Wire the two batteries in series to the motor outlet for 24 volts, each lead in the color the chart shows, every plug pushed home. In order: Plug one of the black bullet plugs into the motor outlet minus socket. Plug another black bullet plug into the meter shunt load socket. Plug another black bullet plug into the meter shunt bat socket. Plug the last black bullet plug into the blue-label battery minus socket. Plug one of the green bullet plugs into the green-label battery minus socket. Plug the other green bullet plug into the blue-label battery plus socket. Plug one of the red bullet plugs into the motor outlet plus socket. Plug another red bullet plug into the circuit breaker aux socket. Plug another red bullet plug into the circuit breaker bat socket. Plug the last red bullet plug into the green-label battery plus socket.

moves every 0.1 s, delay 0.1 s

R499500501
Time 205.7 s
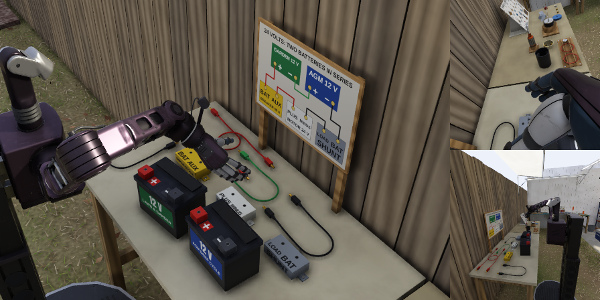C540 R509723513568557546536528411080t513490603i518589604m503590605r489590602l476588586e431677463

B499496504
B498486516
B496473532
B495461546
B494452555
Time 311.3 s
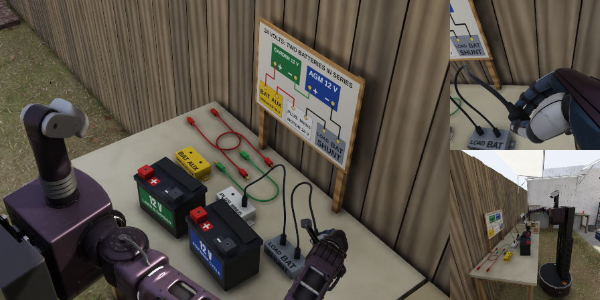C540 R553749469463566565590507543012t513528604i520553605m505553604r491535547l482535543e509713375

R447489503521498507500
R446494509521498507500
R447502517517498506500
R449510525513499505500
R454520533
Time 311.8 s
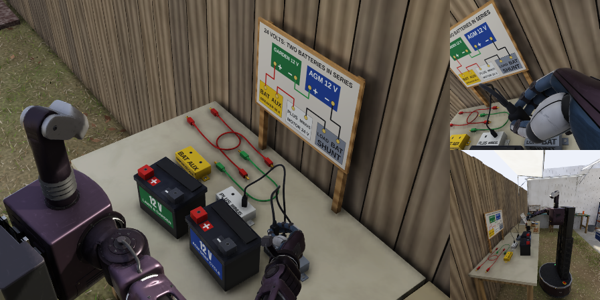C540 R528744471456537582588500547012t513528604i520553605m505552604r491535547l482535543e499716365

R460528537
R468535537
R477536532e538504543
R486533524e529505539
R491526516e519506529
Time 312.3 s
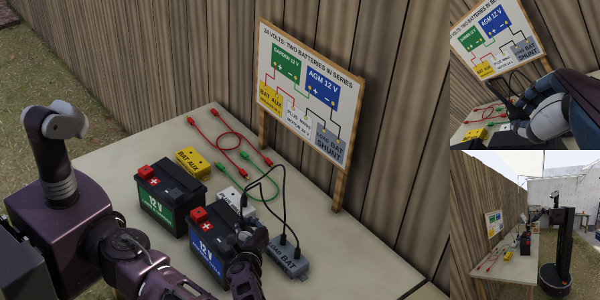C540 R510757487455531584588500548012t513528604i520552605m505552604r491535547l482535543e513717380

R495516508e508508515
R497507503
hold
hold
R499499501
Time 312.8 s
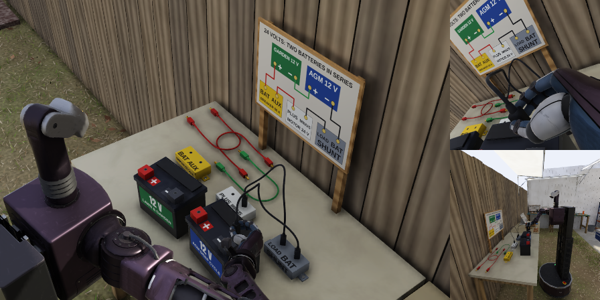C540 R508764491455531584588500548012t513528604i520552605m505552604r491535547l482535543e518719388

hold
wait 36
Rt500521491m500492497r500501499
hold
hold
hold
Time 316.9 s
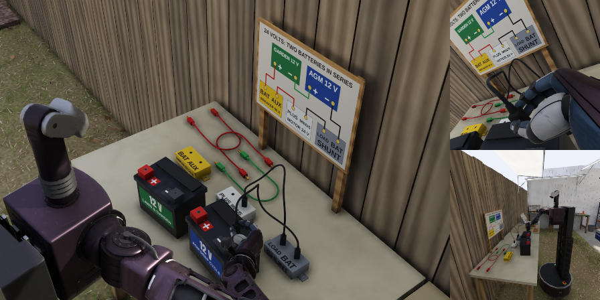C540 R508764491455531584588500548012t512528604i520552605m506553604r491536547l482535542e518719387

hold
Rt502520492m499491497
hold
hold
hold
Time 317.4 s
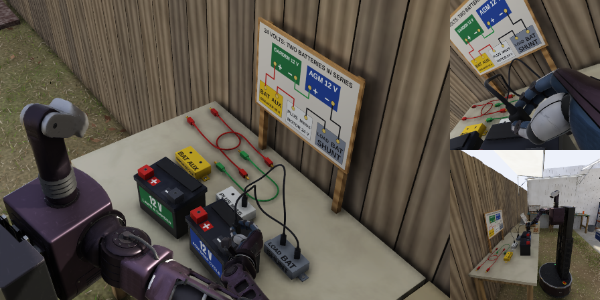C540 R508764491455531584588500548012t511528604i520552605m505553605r491536547l482535542e518719387

R491508501502500500500
R484515502504500500500t503521492
R483519502505500500500
R488517502504500500500
R493513501
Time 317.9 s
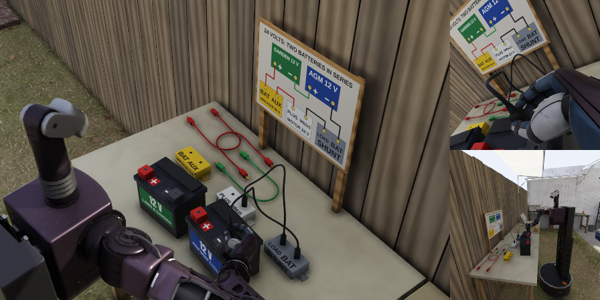C540 R504769492455528585588498547012t511528604i520552605m505553605r491536547l482535542e520722391

R496510500
R499508500
R499506500
hold
R499502501
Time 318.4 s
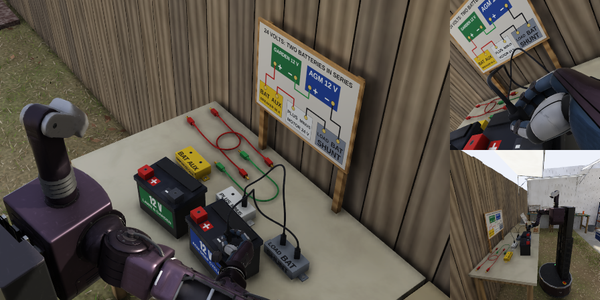C540 R503773492455526585588497547012t512528604i520552605m505553605r491536547l482535542e521725394

hold
hold
hold
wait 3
R497504500
R496507499t504530485i498485494m499486493
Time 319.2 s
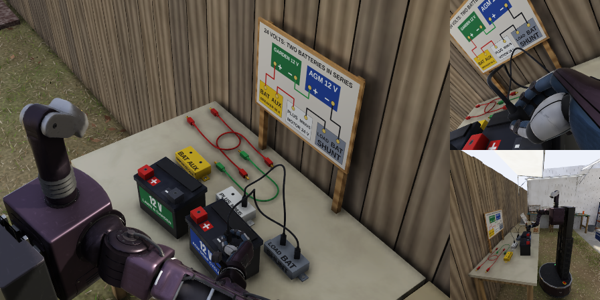C540 R503773492455526585588497547012t513528604i520552605m505553605r491536547l482535542e521725394

R495510499t505533482i498483493m499484492
R496510500t505534482i497482493m499483492
R496511500
R496512500m498482491
R496512500
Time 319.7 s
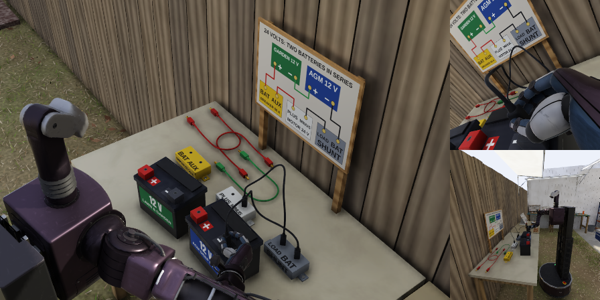C540 R502776491455525586588496547011t515529604i520553605m508553605r491536547l482535542e521727396

R497512500498499501500t502533481i497481492m495482492
hold
R498507500
R499504500
R500501500
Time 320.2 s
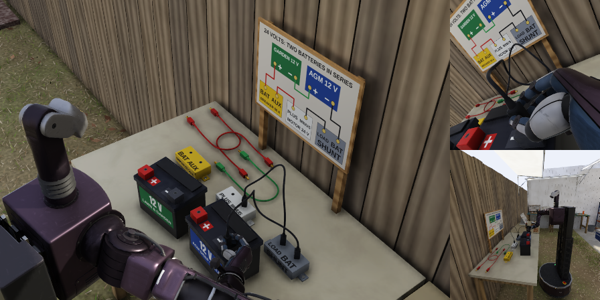C540 R502778491455525586588496547011t516531603i520554605m500554605r491536547l482535542e521728396

R500501500
hold
hold
R499500500500500500500t501518493i499490497m504489496
R499498501t501500500i500499500m500499500
Rt500498500i500502500m499502500
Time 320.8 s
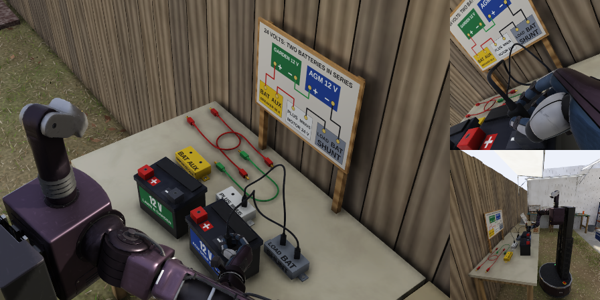C540 R502777491455526585588496548011t515530604i520554605m500554606r491536547l482535542e521727396

R499498501500500500500t500496500i500504500m498504500
Rt500488500i500511500m499511500r500500501l500500501
R501498498t499484500i500512500m502512499r500498505l500499502
R512493486498498501500t498488500i500506500m504506499r500499504l500498505
R523485475495496502500t498495500r500498504l500499503
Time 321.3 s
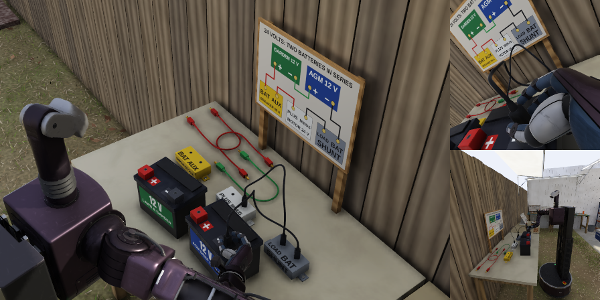C540 R502777491454525585588496548026t515522604i520561606m499561606r491536547l482535543e521727395

R532473483491494503500m504498500r500499504l500500502
R534462503489493504500m503499500r500499504l501500501
R533455522489493503500r500501503
R530454531491494503500r500500502l500500501
R525456533493496502500r500500501l500500501
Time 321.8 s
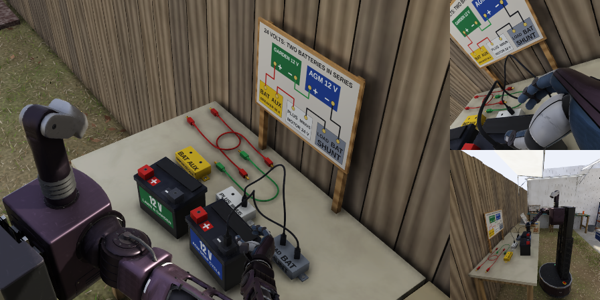C540 R516763488445533577583507556038t513514604i520565606m505565605r492534554l482533547e516717383

R521461531495497502500l500500501
R516468525496498501500l500500501
R511476519l500500501
R506486511499499500500l500500501
Rl501500501
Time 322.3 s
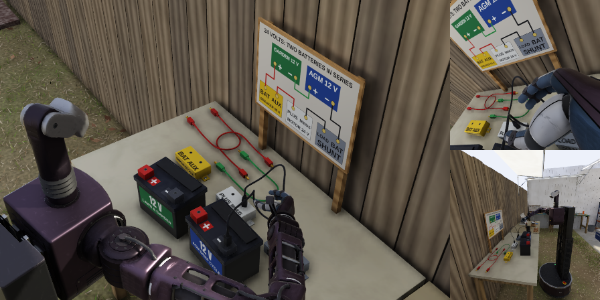C540 R526746500440538571579515559038t513514604i520565606m505565605r492534555l482533548e521714391

hold
hold
Rl500500501
hold
R498500502
hold
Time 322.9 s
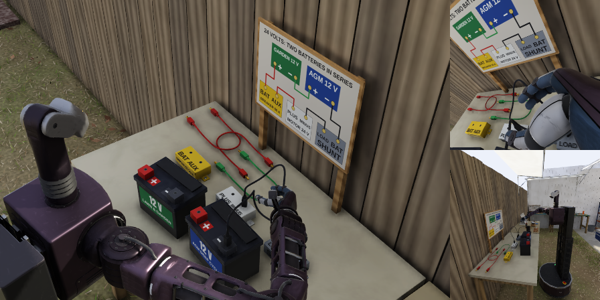C540 R527745502440538570579515559038t513514604i520565606m505565605r492533555l482533550e521714392

hold
R499500501
hold
hold
R498500501
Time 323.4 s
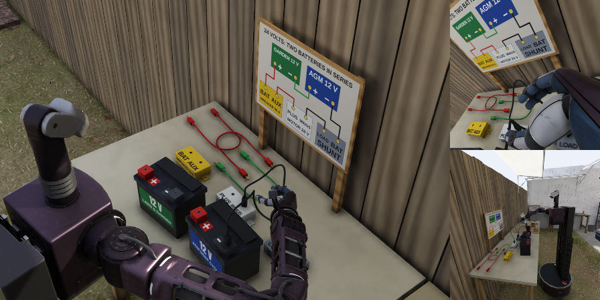C540 R527745502440538570579515559038t513514604i520565606m505565605r492533555l482533550e521714393

B500506498
B501515495
B503527491
B504537488
B505548484
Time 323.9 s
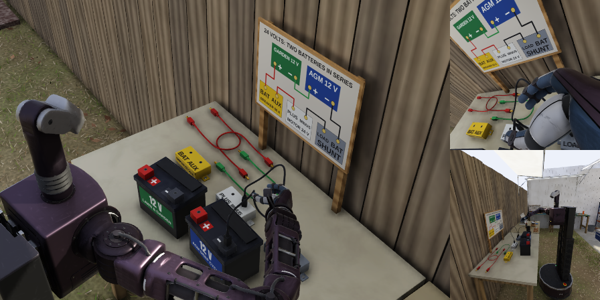C540 R524745505441538572580515558038t513514604i520565606m505565605r492533555l482533550e517714396

B506555482
B507561480
B507566478
B507568477
B507569477
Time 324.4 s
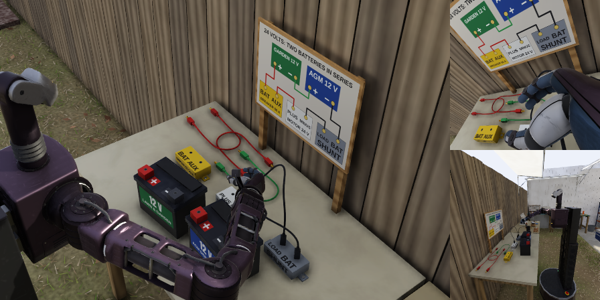C540 R508745521447538575584515552038t513514604i520565606m505565605r492533555l482533550e495714411

B507568477
B507565478
B507559481
B506553483
B504546485
